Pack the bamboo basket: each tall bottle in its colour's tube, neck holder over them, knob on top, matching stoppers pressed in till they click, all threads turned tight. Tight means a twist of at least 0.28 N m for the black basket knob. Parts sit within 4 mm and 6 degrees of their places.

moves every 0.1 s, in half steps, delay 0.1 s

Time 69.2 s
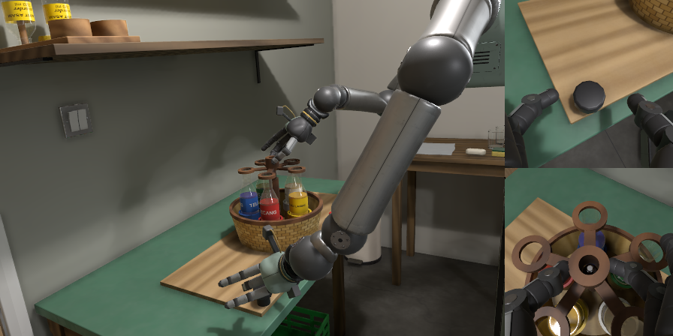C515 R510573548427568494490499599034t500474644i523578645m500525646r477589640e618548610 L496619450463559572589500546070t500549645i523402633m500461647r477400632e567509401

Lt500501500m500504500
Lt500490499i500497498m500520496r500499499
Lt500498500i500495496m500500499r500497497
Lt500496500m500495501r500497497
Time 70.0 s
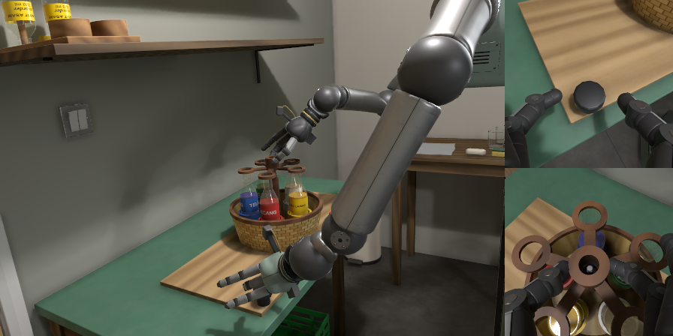C515 R510573548427568494490499599034t500474644i523578645m500525646r477589640e618548610 L496619450463559572589500546058t500540645i523398630m500464647r477401632e567509401

R503518501e506504499 L498534517t500495500
R503524501e510506497 L497540518t500495500m500506500
R504526500e508506498 L495536515t500495500m500506500
R504520502500498500500e506506499 L499520510t500495500m500506500
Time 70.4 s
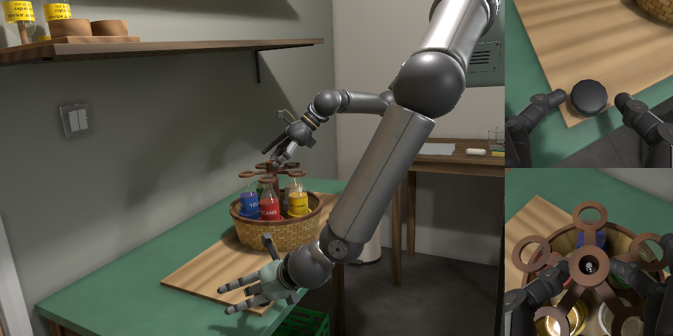C515 R510577548427568493490499599034t500474644i523578645m500525646r477589640e620549610 L495625453463559572589500546048t500536645i523399631m500470647r477401633e566515405

R503514501e506506494 L503506505t500495500m500506500
R503504501e504504495 L504498500499498503500t500494500m500506500
Lt500495499m500507498
L503496501500500500500t500483495i500501501m500526490r500499499
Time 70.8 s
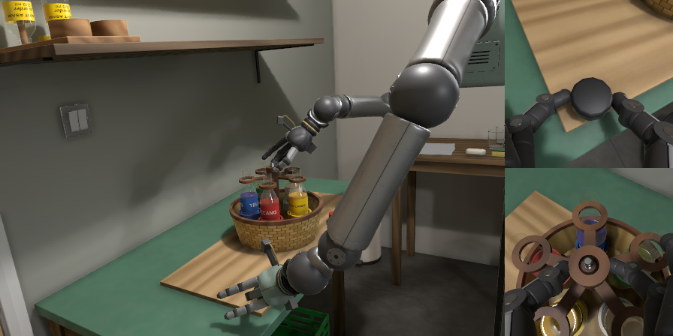C515 R510580548427568493489499599034t500474644i523578645m500525646r477589640e621550609 L495628454462559572589501546039t500531645i523399631m500475647r477401633e566518407

Lt500472489i500504503m500542477r500502501
Lt500467485i500507505m500547471r500505504
L503498501i500507505m500546472r500505504
Lt500467486i500507505m500547472r500503502
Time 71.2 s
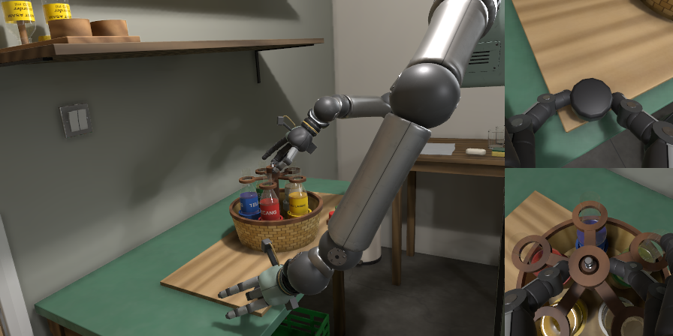C515 R510580548427568493489499599034t500474644i523578645m500525646r477589640e621550609 L495628454462559572589501546035t500529645i523403634m500477646r477406636e566518407

Li500507504r500502502
Li500507504r500502501
Li500507504r500502501
Rt500525490m500459479 Li500507504
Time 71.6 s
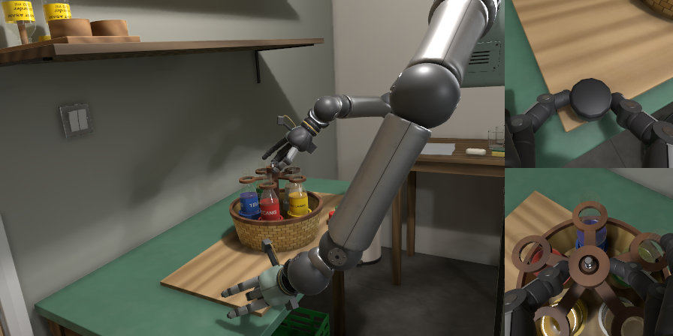C515 R510580548427568493489499599034t500474644i523578645m500525646r477589640e621550609 L495628454462559572589501546035t500529644i523412640m500476646r477410639e566518407

Rt500510498m500483495 Li500507504
Rt500499500m500500501 Li500506503
Rm500501500
hold
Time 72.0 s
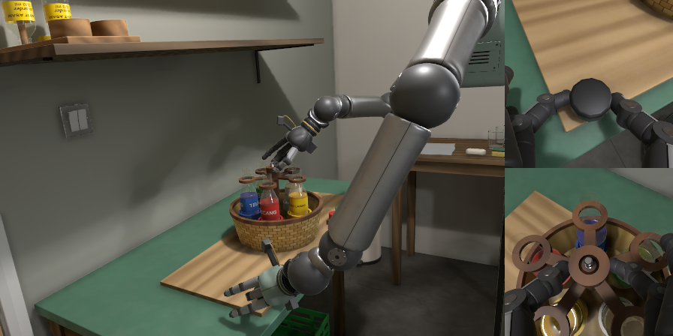C515 R510580548427568493489499599036t500472644i523578645m500527647r477589640e621550609 L495628454462559572589501546035t500529644i523420644m500476646r477416643e566518407

R503500501t500500499m500500499
Rt500498500m500501500
Rt500493500i500507497m500506500r500504497
Rt500488501i500514492m500510500r500507495
R504496502t500491501i500514492m500508500r500510492 L503494501
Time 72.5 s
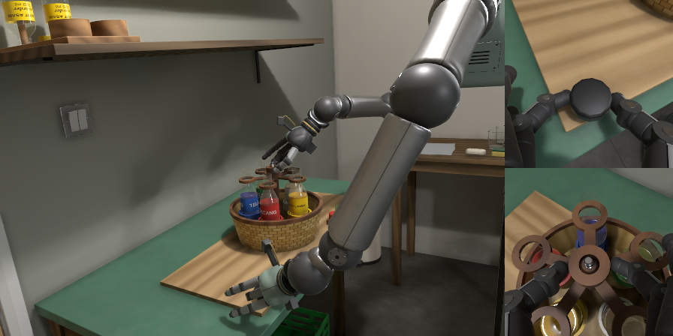C515 R510580548427568493489499599045t500468644i523581644m500531647r477591639e621550609 L495628454462559572589501546035t500529644i523421645m500476646r477416643e566518407

R505490501t500495501i500513491m500504500 L503490501
R513482506498498501500t500499500i500511492 L500480507
R527472515498496501500i500509493r500504497 L498464524500504500500
R542468529499494503500r500503497 L494448542500506500500e483460491
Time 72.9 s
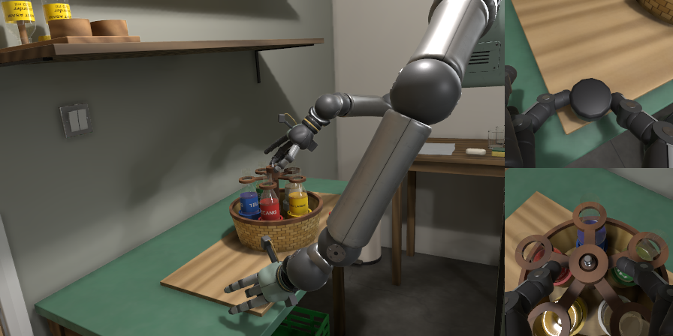C515 R512578549427568492488499599057t500462645i523597633m500537647r477596635e622551609 L494625455463559572589501546035t500529644i523421645m500476646r477416643e566517406

R556472544499492503500i500504497r500504497 L491434561500508500500
R566484559499490503500r500504497e579530510 L490428570500512500500
R578500568499488503500e597524520 L491422577500516500500
R586516568499486503500r500504496e600504546 L490422579500518500500
